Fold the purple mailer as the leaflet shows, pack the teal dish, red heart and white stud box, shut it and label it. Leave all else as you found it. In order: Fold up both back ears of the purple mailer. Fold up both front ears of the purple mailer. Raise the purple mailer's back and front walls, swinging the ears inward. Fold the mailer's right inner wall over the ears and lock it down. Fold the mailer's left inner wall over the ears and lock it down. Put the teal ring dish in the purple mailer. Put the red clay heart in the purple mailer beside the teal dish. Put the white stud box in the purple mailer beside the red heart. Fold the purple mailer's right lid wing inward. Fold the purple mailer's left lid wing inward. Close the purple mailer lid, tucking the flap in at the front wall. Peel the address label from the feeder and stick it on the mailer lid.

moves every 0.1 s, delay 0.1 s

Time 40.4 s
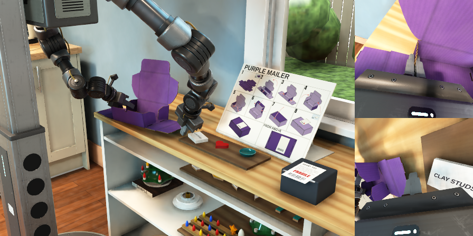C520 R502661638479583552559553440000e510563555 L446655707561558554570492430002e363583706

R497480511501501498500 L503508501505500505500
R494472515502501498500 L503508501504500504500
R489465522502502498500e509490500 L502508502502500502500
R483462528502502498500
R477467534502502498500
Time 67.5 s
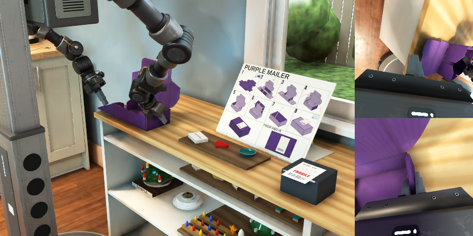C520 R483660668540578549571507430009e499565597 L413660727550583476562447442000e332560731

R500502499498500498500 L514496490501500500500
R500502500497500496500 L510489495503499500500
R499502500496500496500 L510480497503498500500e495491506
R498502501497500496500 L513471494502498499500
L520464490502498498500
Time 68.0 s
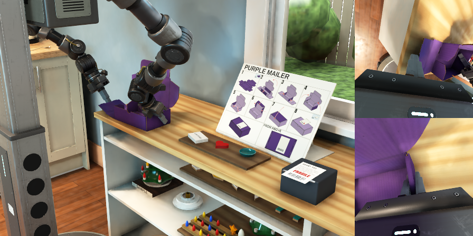C520 R483660668544578545571501430009e498566598 L418655723550584479562449441000e333561731

L527461484502498497500
R498502500500499500500 L534466479502498497500
L538474475502498497500
L539483474502498498500
L536489476502499498500
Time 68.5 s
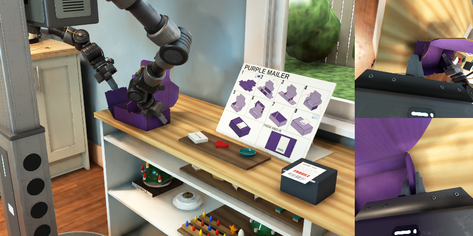C520 R483660668545578544571499429009e497567598 L431640714554583484562448441000e335559733

L529495481502499498500e521511496
L521499486502499499516
L514501490504499504500
L509502493508500508536
L507503495511499511500
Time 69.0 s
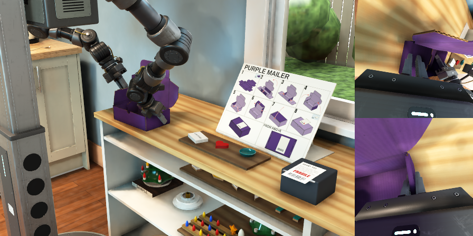C520 R483660668544578544571499430009e497567598 L442638706553584489564452439017e345564731

L506506495513499512530
L505508495514499511500
L505510496515499510509
L504512496515499510500
L505514496515499509500
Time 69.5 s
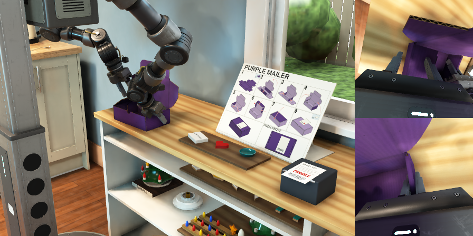C520 R483660668544578544571499430009e497567598 L444642704538592511571479433058e359567728

L504516497514500507500
L502517498512500505500e520505489
L501517499510500502500e514500495
L501519499508500499494e511497500
L500521500507500497500e509495503
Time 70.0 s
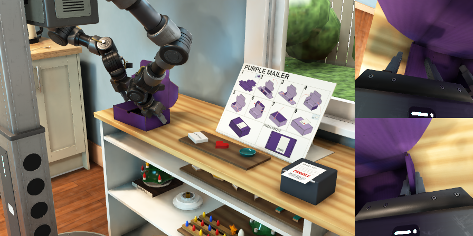C520 R482660668544578544571499430009e497567598 L446649703531590530572499431058e370571722

L498521501506500496482e510494504
L497520503504500497500
L496518504503500498495
L496514504
L496509503500500499476
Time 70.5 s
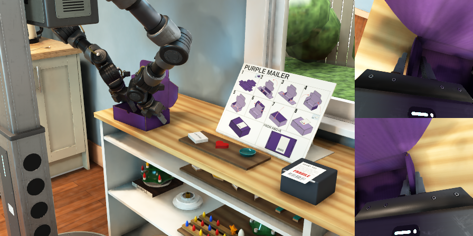C520 R482660668544578544571500430009e497567598 L445658703535586537572500431036e374569722

L496504504500500500500
L494501506
hold
L497502503
hold
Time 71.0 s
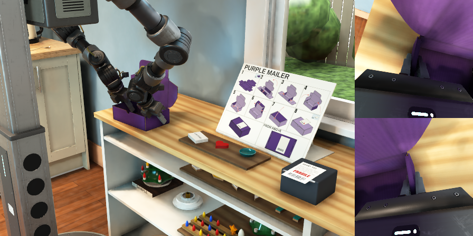C520 R482660668544578545571500430009e497567599 L444659704537586536572498431015e374568724

L498502503501499502493
L498502502501499501493
L498502502501499501493
L498502502500500501493
L499502501500500501495
L499502501500499501495
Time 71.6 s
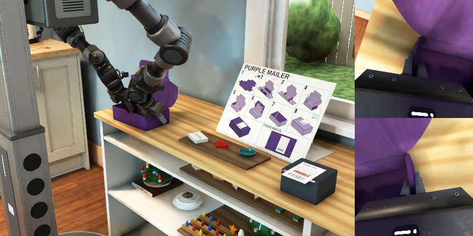C520 R482660668544578545571500430009e497567599 L444659704536586537572499431009e374568724

hold
hold
L500504500502499498507
L500507501505499496500
L500510500507499494500
L499512500507499494507
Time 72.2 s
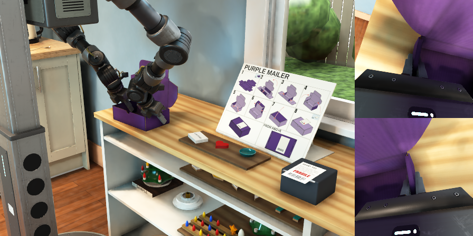C520 R482660668544578545572500430009e497567599 L444659704538584539572499431010e375568724

L499512500506500495500
L499511500504500496500
L498512500504500497500
L498513499
R502502500 L498514499
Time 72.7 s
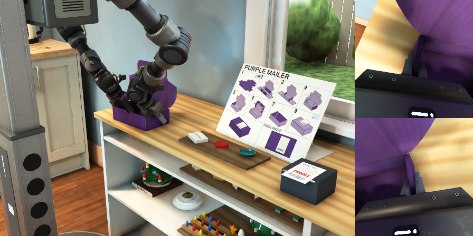C520 R482660668544578544571500430009e497567599 L444661705542579544572499431010e379567723

hold
hold
hold
L498505499501500500510
L498496499498500502506
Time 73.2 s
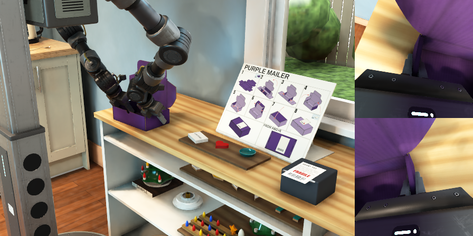C520 R482660668544578544571500430009e497567598 L445661705542579544572500431010e379567722

R502502500500500499515 L499494499499500501495
L501494500500500499480e504495503
Le506495502
L502498501
R501499498500500500500
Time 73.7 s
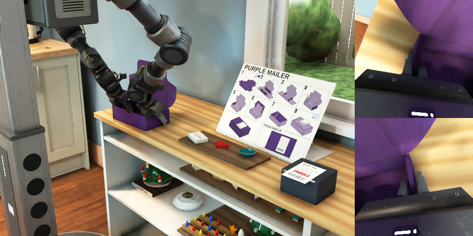C520 R482660668544578544572500430024e497567598 L444659704540582542572500431009e377567723

R498481492501499505500
R496461485502499510504e533483474 L501499500
R500448478502499514500e541478460 L505499495
R505448472502499515506e539478451 L511499489500501500500
R516457467500498514500e535477446 L524499479500503500500
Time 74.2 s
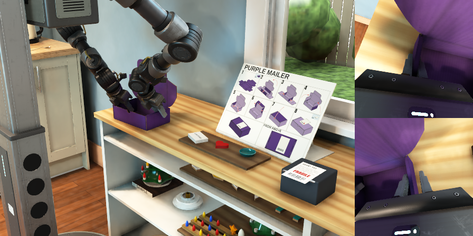C520 R481648663534582546572509431028e507562589 L445659704540581542572500431009e377567723

R526468462499498513506e532473447 L535500470500504500500
R536482458497499509500e527472449 L543500463500505500500
R541494455496501505506e521474453 L543500463500505500500
R543501455496501502500e515477456 L537499469500504499500
R543505455496501501506e511479458 L528500476499503499500
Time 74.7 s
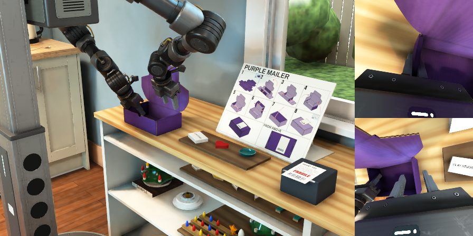C520 R493634644519587545570520432046e520550564 L460659690543581540568501426009e389571712

R543506456496501500500e508480460 L515500487
R544507457495502499505 L506500495500501500517
R545508456495502499500
R544509457495502498506
R544509456495501498500e500486472
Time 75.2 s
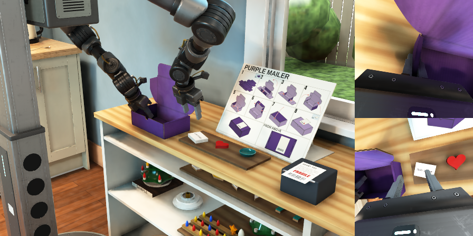C520 R514637622519591538568515429057e523540545 L468659683544581539566500425011e395573705

R544510456495501498506e500486476 L498496500499501499500
R544509457496502498500e499488479 L493479498496503498500
R544510457496502498506e498490481 L488460496492507497500
R544510458495502497500e498492484 L486453498492512496500
R544511457495501497506e498494488 L487458501494517494504
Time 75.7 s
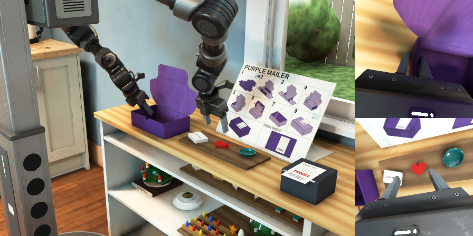C520 R535642601523592530567508426075e522534533 L466652682547582533562495422026e390570712

R544511457495502497500e498496490 L489468504497519494500
R542510459496502497500e498497492 L492475506499520494503
R528507473497501498500 L494482507500520494500
L495485508500520493500
R501500499 L495487509501520493500
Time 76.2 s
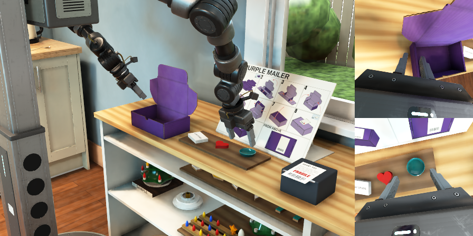C520 R554647581527593523565500424081e521532528 L461636684561578512535486407031e383557731

L496488510501520493503
L497489510501520493500e487481516
L498490509501520493500e488481515
L499490509501520493500
L499490510501520494503
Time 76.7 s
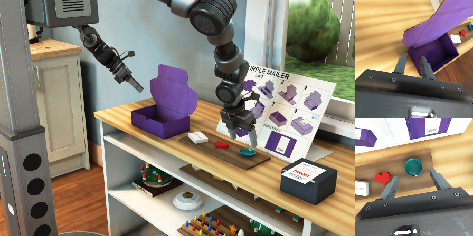C520 R554647581528593523565499424081e521532528 L459631689570571490501485401034e376547740

L499490511501520494500
L498490511501519493500
L498491511501519493500
L499491511501520493504
R500500500 L500491511501520494500e498489505
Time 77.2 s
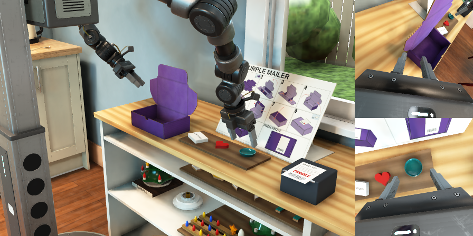C520 R554647581528593523565499424081e521532528 L459626694571563468467489406037e372540745

L500491510501520494500e497494503
L500491511501520494500
L499491512501520493503
L500491512501520493500
L499492511501518494500
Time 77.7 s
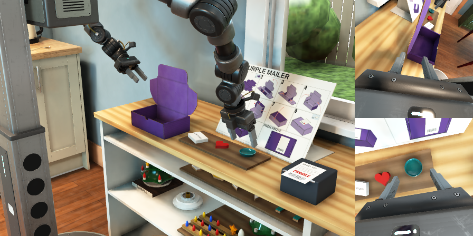C520 R554647581528593523565499424081e521532528 L459621699563556446437496422044e372535746

L500494507500512497500
L500498503500506499500
hold
hold
hold
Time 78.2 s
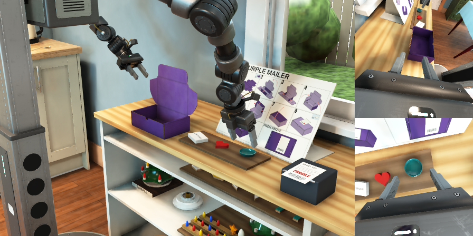C520 R554647581528593523565499424081e521532528 L459619702555553436424500435044e376533746

R504517504
R509532507
R509536508
R508527506
R504515503
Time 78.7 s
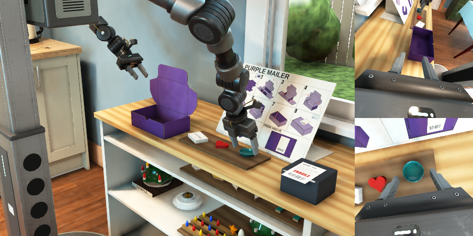C520 R557656583527594523565499424081e521539535 L459619702555553436424500435044e376533746

R501505501
R501501499
hold
hold
hold
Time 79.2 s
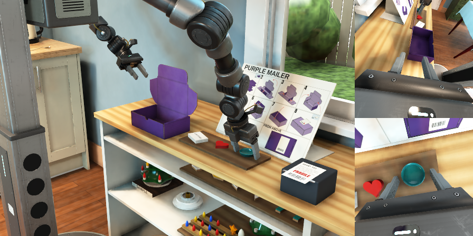C520 R558660583527593523565499424081e520542537 L459619702555553436424500435044e376533746

hold
R500498501500500501500
R500497502500500502472
R501498502
hold
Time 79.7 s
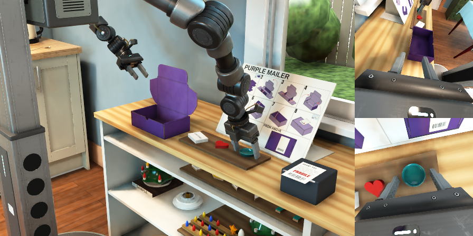C520 R558659584526594523565500424081e521542538 L459619702555553436424500435044e376533746

hold
hold
hold
R500498500
R500494500500500500496
R499486501
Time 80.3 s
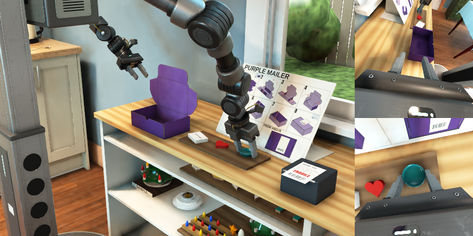C520 R558659584526594523565500424057e521542538 L459619702555553436424500435044e376533746

R493469503
R488457506
R489465504
hold
hold
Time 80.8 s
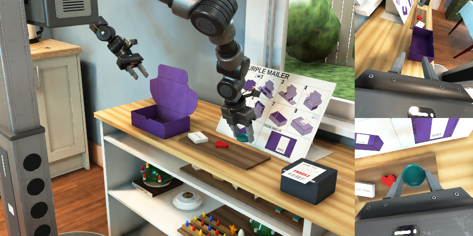C520 R554645585526594523565500424057e522533531 L459619702555553436424500435044e376533746

hold
hold
hold
R483490514501500501500
R468482528503500502500e504493503
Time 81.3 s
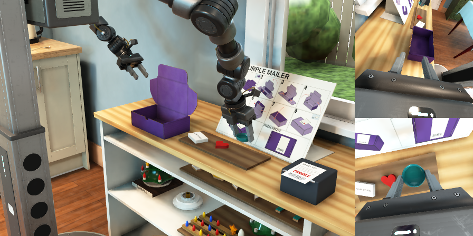C520 R554645586526594523565500424057e522533530 L459619702555553436424500435044e376533746

R457479539504499503500
R455484539504499504500
R454488539504499504500
R453491539504500504500
R452494538504500504500e502510523
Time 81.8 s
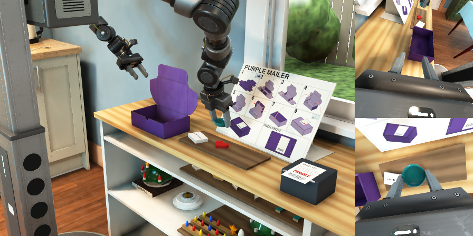C520 R534637604521593529566508425057e524532533 L459620703555553436424500435044e376533746

R453495538504499504500
R453497538504499504500
R452498539503499504500
R452500538503500504500e497519534
R452501538504500503500e495519537
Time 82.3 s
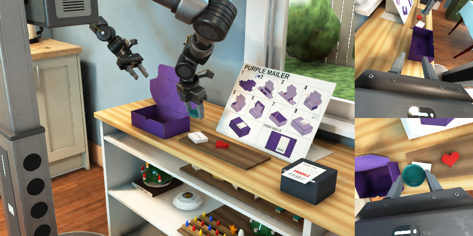C520 R512635624515593535566517426057e524539545 L459620702555553436424500435044e376533746

R453503538503499503500
R453505538503499502500
R454509538
R457516536500500499500e481526548
R468530529495500495500
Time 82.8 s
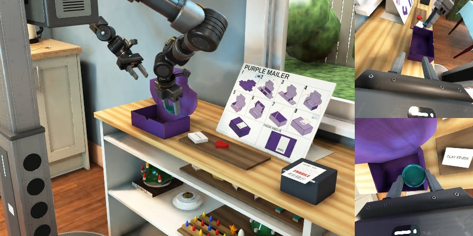C520 R490638643511591539565523428057e520549564 L459620702555553436424500435044e376533746

R481544519491500492500
R491549510489500490500
R496545504489500490500e469523535
R499531500493500492500e478514524
R500517499496500496510
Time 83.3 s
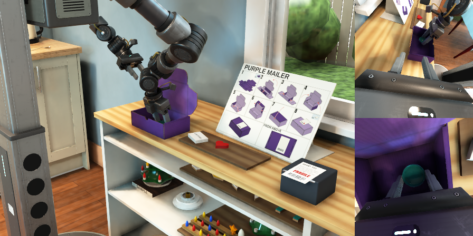C520 R483658650523594525567503426057e507562586 L459620703555553436424500435044e376533746

R501506499
hold
hold
R500496500501500501500
R500477499505500505500
